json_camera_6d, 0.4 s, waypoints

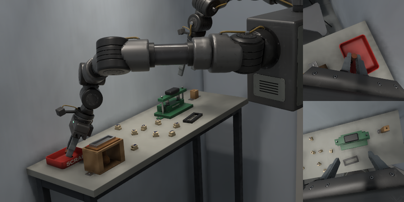R 146 -127 2057, -20 85 49, 60 -29 74, 86. L -281 175 1723, -38 91 17, -26 -28 93, 15. Camera 712, -7 -95 -31
{"right": {"position": [0.146, -0.127, 2.057], "rotation": [-0.771, -0.442, 0.458, 0.605, -0.285, 0.744], "gripper": 0.086}, "left": {"position": [-0.281, 0.175, 1.723], "rotation": [-0.889, -0.308, -0.338, -0.255, -0.280, 0.926], "gripper": 0.015}}

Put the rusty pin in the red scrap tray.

{"right": {"position": [0.148, -0.127, 2.054], "rotation": [-0.773, -0.436, 0.460, 0.604, -0.284, 0.745], "gripper": 0.086}, "left": {"position": [-0.293, 0.191, 1.725], "rotation": [-0.874, -0.343, -0.344, -0.257, -0.276, 0.926], "gripper": 0.015}}
